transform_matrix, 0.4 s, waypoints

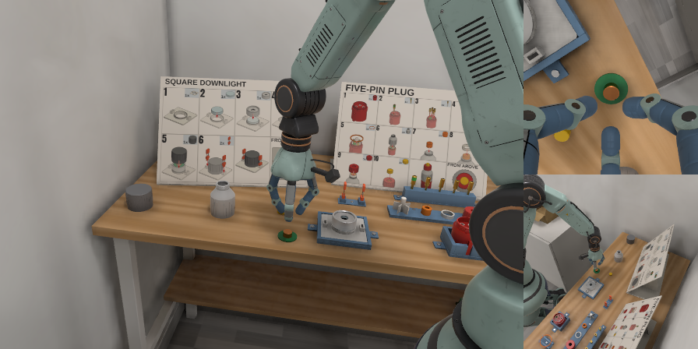R 372 -103 68, 0 0 -100, 52 86 0, 26, tips 0 -23 145, 18 10 144, -17 10 145. Base. Camera 2 517 497, 53 -73 -43, -79 -61 5
matrix: -0.856 0.518 -0.003 0.372 0.518 0.856 -0.001 -0.103 0.001 -0.002 -1.000 0.068; gripper: 0.026; thumb: 0.000 -0.023 0.145; index: 0.018 0.010 0.144; middle: -0.017 0.010 0.145
base: 0.000 0.000 0.000

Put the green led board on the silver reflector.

matrix: -0.856 0.518 -0.003 0.372 0.518 0.856 -0.001 -0.102 0.002 -0.002 -1.000 0.019; gripper: 0.034; thumb: 0.000 -0.025 0.147; index: 0.022 0.012 0.146; middle: -0.022 0.013 0.146
